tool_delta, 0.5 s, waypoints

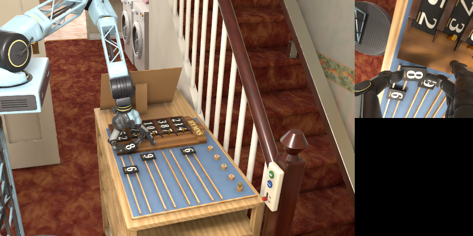R -174 875 1413, 9 99 5, 82 -10 56, 49, tips 0 -38 161, 30 96 176, 0 35 161, -30 95 177. Camera 936, 1 46 89, 100 -3 0

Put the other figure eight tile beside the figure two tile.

R545504508500497531485t500505498i500498500m500492497r500501499
